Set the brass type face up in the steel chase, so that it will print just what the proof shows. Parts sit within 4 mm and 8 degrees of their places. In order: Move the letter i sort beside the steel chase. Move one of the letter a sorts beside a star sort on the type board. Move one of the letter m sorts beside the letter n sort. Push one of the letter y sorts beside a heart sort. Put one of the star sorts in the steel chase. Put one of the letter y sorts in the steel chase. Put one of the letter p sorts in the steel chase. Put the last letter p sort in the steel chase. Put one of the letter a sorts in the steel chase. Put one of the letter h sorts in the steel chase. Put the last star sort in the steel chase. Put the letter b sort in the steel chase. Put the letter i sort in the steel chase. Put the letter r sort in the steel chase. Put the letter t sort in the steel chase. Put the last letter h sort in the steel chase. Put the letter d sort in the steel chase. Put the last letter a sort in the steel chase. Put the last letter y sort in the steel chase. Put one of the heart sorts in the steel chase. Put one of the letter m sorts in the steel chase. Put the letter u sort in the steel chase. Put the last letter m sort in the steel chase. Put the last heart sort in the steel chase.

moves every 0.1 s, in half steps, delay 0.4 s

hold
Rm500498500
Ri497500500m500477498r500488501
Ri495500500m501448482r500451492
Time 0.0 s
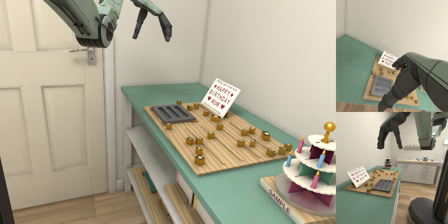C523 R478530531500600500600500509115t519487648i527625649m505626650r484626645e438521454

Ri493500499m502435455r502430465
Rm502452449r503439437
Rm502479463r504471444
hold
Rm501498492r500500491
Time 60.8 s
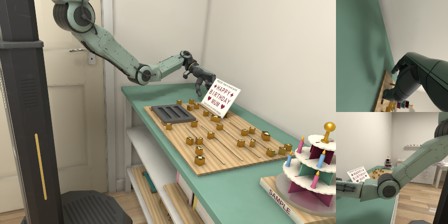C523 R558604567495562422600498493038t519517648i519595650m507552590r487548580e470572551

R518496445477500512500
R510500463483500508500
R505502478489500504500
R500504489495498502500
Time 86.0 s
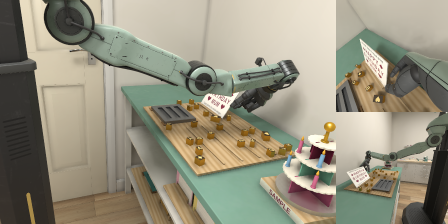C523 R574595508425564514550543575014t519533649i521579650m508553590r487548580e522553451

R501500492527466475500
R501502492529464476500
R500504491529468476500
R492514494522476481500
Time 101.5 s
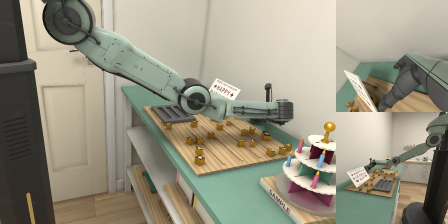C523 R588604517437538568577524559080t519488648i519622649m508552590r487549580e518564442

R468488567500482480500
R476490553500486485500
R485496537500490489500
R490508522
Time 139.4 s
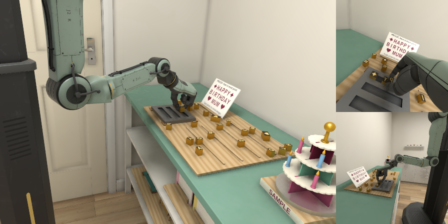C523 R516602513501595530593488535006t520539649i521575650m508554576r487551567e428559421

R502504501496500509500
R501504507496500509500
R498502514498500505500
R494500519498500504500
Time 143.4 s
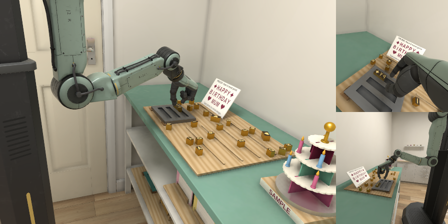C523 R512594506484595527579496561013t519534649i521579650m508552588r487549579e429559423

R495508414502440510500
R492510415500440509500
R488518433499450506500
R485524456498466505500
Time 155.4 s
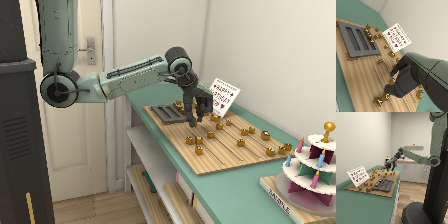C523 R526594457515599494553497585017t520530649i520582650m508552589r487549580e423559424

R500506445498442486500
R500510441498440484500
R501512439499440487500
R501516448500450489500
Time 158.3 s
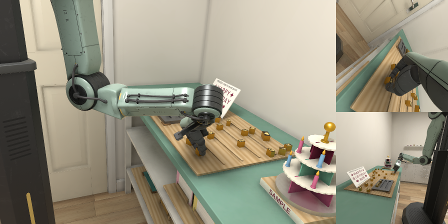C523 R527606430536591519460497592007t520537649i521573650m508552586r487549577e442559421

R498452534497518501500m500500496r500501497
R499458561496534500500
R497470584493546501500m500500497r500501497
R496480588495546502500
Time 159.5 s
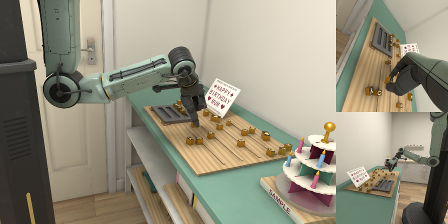C523 R526593460534593491516503599007t520537649i521573650m509553576r487551568e424559424

R492500567507536494500
R491500564505536494500
R490500561505538494500
R490500561504538491500
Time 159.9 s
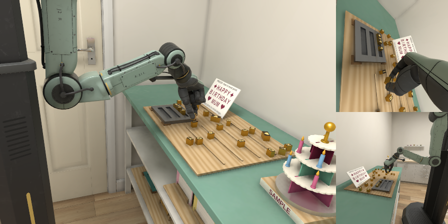C523 R525593477529594483548501588007t520537649i521573650m509553576r487551568e424559421

R488504560502540490500
R487506562502542490500
R486514560500540489500
R487526553498536490500t502512497m500501499r500501500
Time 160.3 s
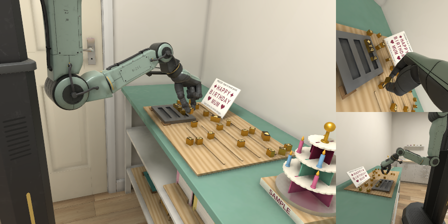C523 R523593491528593478571495570007t519537649i521573650m509553576r487551568e429559422

R490532537499526493500
R495530515
R499522502
R501512498
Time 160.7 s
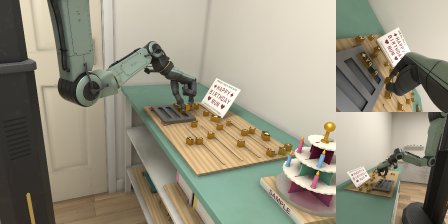C523 R519595504528591470588488545007t520537649i521573650m509553576r487551568e436559433

hold
hold
hold
R500500500500502500500
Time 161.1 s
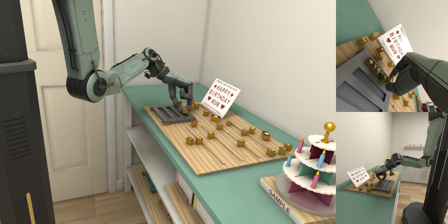C523 R518601507527590467591487538007t520537649i521573651m509554575r487552567e437559435

hold
hold
R500500500500504500500
R500502500500508500500
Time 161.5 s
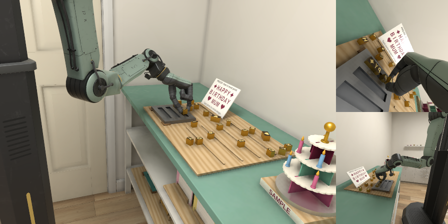C523 R519601507527591467591487538007t520537649i521573651m509554575r487552567e437559435

R500504500500506500500
R500504500501502498500
R498502499
R496502498500500500500
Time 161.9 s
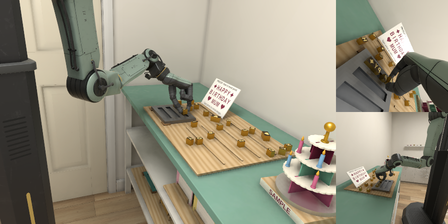C523 R519601507526591467593487535007t520537649i521573651m509554575r487552567e437559436

R500504500498500505500
R503504503496500509500
R501502507496500509500
R496502514497500507500
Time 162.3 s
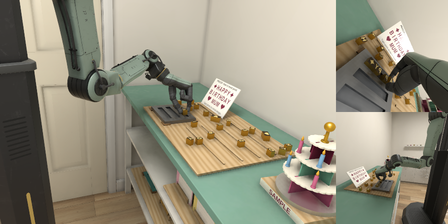C523 R518602507526591466593486534007t520537649i521573651m509554575r487552567e437559436

R494500517
R494498519
R493498516
R493500515
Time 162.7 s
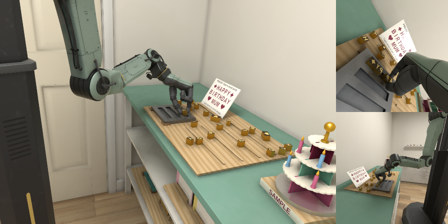C523 R518603508521591464594492534007t520537649i521573651m509554575r487552567e439558439

R496500509
R498500504
hold
R500500500
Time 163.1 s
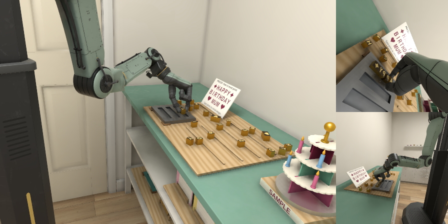C523 R517603512520591464594493534007t520537649i521573651m509554575r487552567e440558442

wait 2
R500500500t501506499i500494499
Rt501500500i500499500
Rt500499500i500501500
Rt500499500
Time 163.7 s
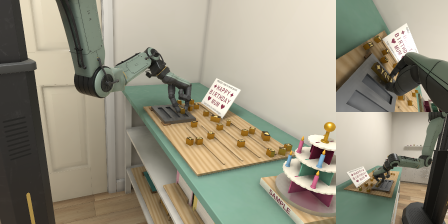C523 R516603513520591464594493534007t520537649i521573651m509554575r487552567e440558442

R498500499t500499500i500501500
Rt500499500
Rt500496500i500503500
Rt500496500i500503499
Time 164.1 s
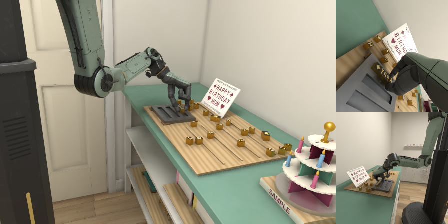C523 R516603513520591464594493534010t520536649i521575651m509554575r487552567e440558442

Ri500503499
Ri500501500
Rm500499502r500499502
R500498500t500502500m500499507r500498506
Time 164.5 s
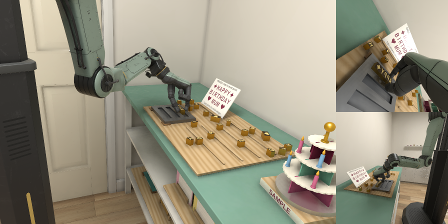C523 R516603513520591464594493534013t520533649i521578651m509554575r487552567e440558442

Rr500497508
Ri499499499m500499505r500498508
Rm500498505r500499506
Rm499498505
Rr500500502
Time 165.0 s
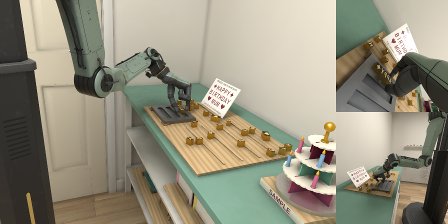C523 R516603513520591464594493534014t520533649i521579651m509553579r487550571e440558442

R500492500m500500503
R500480500m500501502r500500501
R498470504500490500500m500501502
R496464509500476500500m500501502
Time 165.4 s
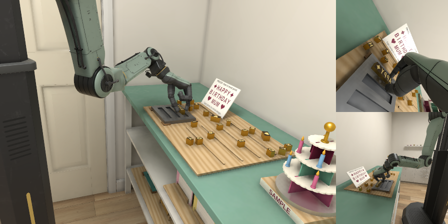C523 R516603513520591464594493534011t520534649i520578650m508551586r487549579e440558442

R495468515497460501500t500497499i500503500
R495478520497444501500
R495488522498436499500t500497500
R495496522499436497500
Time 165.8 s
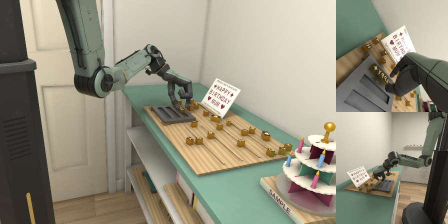C523 R516598514522591465592493539012t520534649i520578650m508552588r487549580e439558441

R495500522499438497500
R495502520499442497500
R498502519501444498500
R499502517500446500500
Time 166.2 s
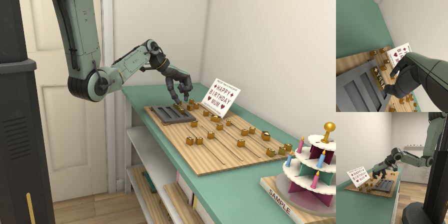C523 R515594519535590475567494574016t520531649i521581650m508552589r487549580e436559433

R498502514498448499500
R499502517501448498500
R499502517501448498500
R499502517501446498500
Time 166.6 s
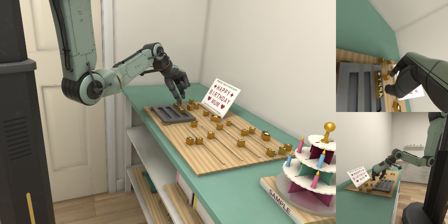C523 R515594524545589492528494596017t520531649i521581650m508552589r487549580e435559430

R501502518501442498500
R503502519499438497500
R504502521499436497500
R504502521501434498500
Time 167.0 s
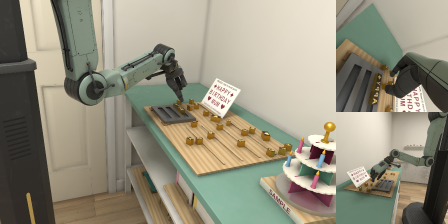C523 R514594528546588510488495599017t520531649i521581650m508552589r487549580e439559432

R504502521500434500500
R504502521500434500500
R505502524501432498500
R505502524501434498500
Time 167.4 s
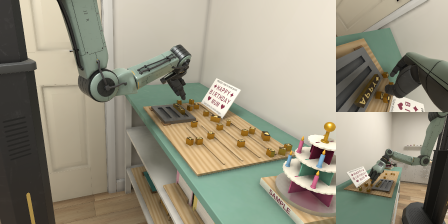C523 R514594534539587531444496583017t520531649i521581650m508552589r487549580e450557440

R505504522500438500500
R504504521500442500500
R504504520500450500500
R503506517500456500500
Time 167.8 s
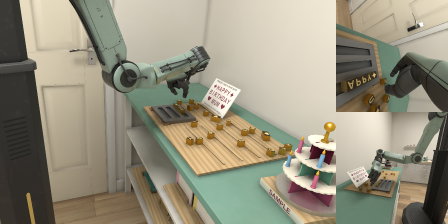C523 R514595539520586548410496544017t520531649i521581650m508552589r487549580e467549452

R504510515500460500500
R504514511501466498500
R503518508500474500500
R501518503500486500500
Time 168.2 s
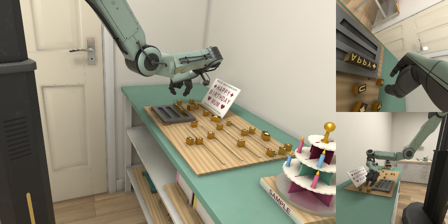C523 R514596544499585553400496504017t520531649i521581650m508552589r487549580e481537465

R500512500
R499508497498498499500
hold
hold
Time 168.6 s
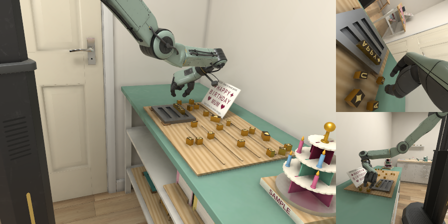C523 R514599547486584552402496480017t520531649i521581650m508552589r487549580e489526474

R503510497t500501500
R504518495498502499500t500502500i500499500
R504522495t500504499i500498499
R502522496t500507499i500494499m500500497r500500497
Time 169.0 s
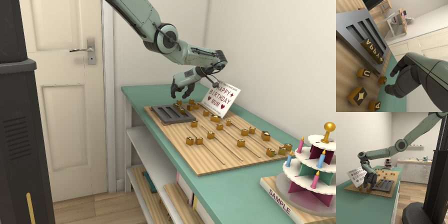C523 R514600546486585551402496479017t520531649i521581650m508552589r487549580e489525474

R502516496t500503500i500498500m499500500r500499500
R501508498t500503500i500498501m500500501r500500501
Rt500502501i500498501
Rt500503500i500496500
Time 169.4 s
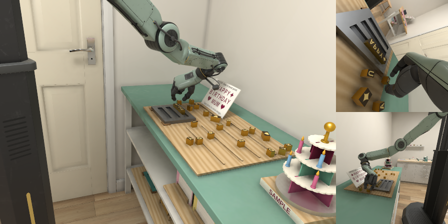C523 R515605545486585551402496480013t520533648i521580649m508552589r487549580e492523476

Rt500504500i501495500
R500502500t500502499i501498499
Rt500505498i501494498m500500498r500500498
Rt501509497i501491497m500499496r500500496
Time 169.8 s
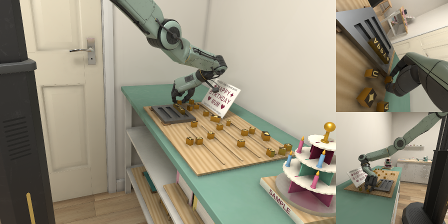C523 R515606545486585551402497480008t520537649i521577650m508552590r487548580e492522476

R500498500t501510497i501490497
R500490500m500500496r500500496
R500482500m500500496r500500497
R499472497500506500500m500500496r500500497
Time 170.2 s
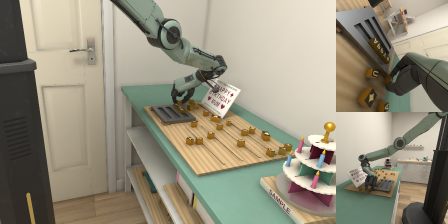C523 R515606545486585551402497480007t520538648i521575650m508552589r487549579e492522476

R500464496502510501500m500500496r500500497
R498466490502518501500
R499472488499526502500m500500496r500501497
R498478486501530503500
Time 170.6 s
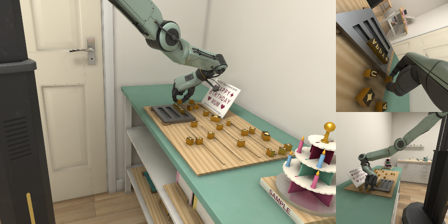C523 R515604545487585551402497480005t520539648i521575650m508552584r487549574e489526473

R496482485502534501500m500500497r500501497
R495490482501542503500
R496492479501548503500m500501498r500501498
R495494476501556503500
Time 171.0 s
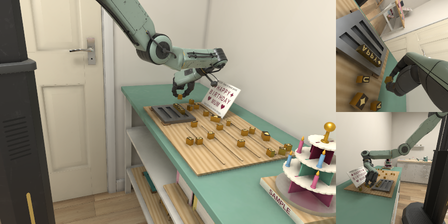C523 R515597543495585552400496496006t520539648i521575650m509552579r487549571e482537464

R494496475502562501500
R494498473504562502500m500501499r500501499
R496498474504564502500
R495500476502564501500
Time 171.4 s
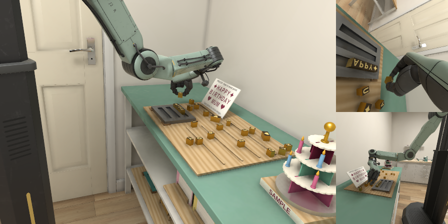C523 R516594539511585551405495530006t520539648i521575650m509552577r487550568e469549452

R497500477503564499500
R497500477503564499500
R496498479503564499500
R497498481503560499500
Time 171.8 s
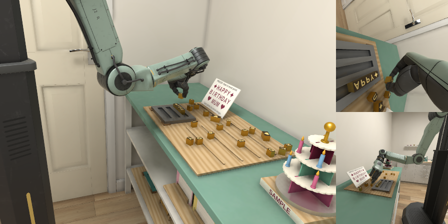C523 R515593533533585541430493571006t520539648i521575650m509554575r487551567e450557439

R499500482503554499500
R501502483501550498500
R500500485501548498500
R500500485501548498500
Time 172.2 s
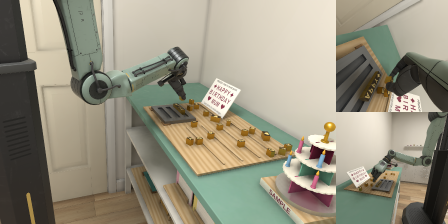C523 R516593527548585522472492596006t520539648i521575650m509554575r487551567e436559429

R502500486501546498500
R502500486501546498500
R502500486501550498500
R503500484500552500500
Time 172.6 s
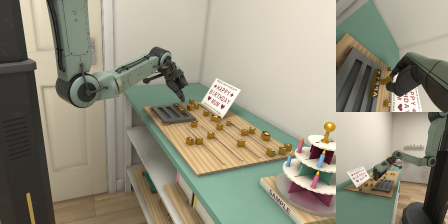C523 R516593522553585503510490599006t520539648i521575650m509554575r487551567e432560425

R504500482500556500500
R505500480501560498500
R505504478501564498500
R507510479501562498500
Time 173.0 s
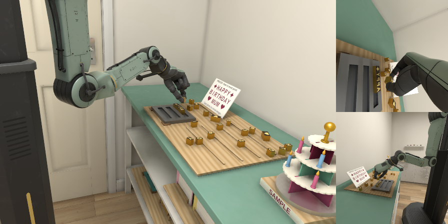C523 R517593518551584484546489588006t520539648i521575650m509554575r487551567e433559426

R506522483499554497500
R504530486498540499500
R501532492499522502500
R500528496
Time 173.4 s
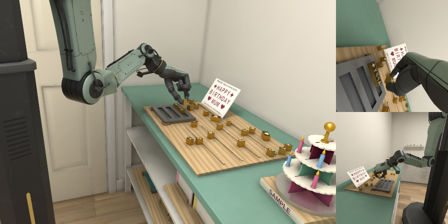C523 R517593512540584464580487559006t520539648i521575650m509554575r487551567e437559436

R500516500t502509498i501491498
R500506500
R500502500
hold
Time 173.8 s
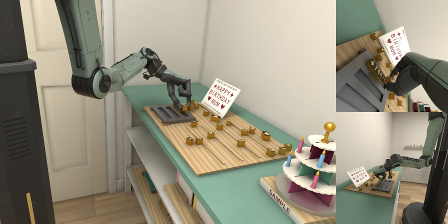C523 R518599509530584456592486537006t520539648i521575650m509554575r487551567e439558441

R500500500
hold
hold
R500502500500498500500
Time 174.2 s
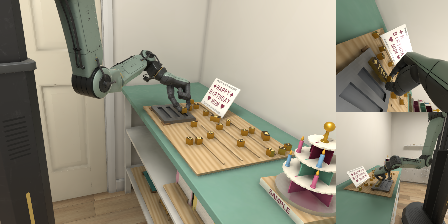C523 R518601509530584455592487537006t521539648i521575650m509554575r487551567e439558441

R500502500499496502500
R498504499500496500500
R498504499
R498504499
R498502499
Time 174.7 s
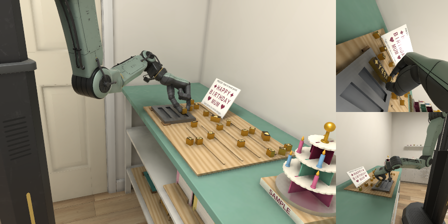C523 R518602509530584455591488539006t521539648i521575650m509554575r487551567e439558441

R500504500498500504500
R502504501496500509500
R503502503496500509500
R502502505497500507500
